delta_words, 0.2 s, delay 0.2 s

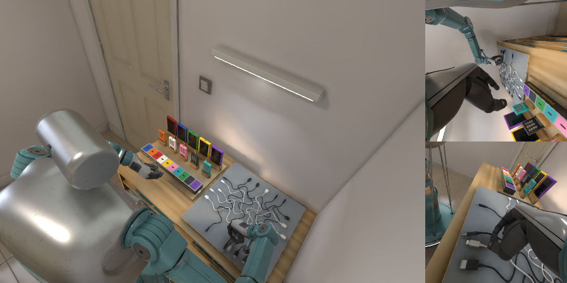R 176 1005 390, -22 97 -13, -49 1 87, 0, tips 18 35 107, 20 47 107, 7 44 67. L -169 819 601, 60 62 51, -65 0 76, 16, tips 15 -25 124, 15 -69 125, 6 -44 74. Base. Camera 1843, 6 71 70, 100 -9 0

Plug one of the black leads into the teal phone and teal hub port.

R left 2 up 8 near 2 tipaway 0t501511493i503489491m500500496 L down 1 open 1t500500501i500500500m500500500 B500500500
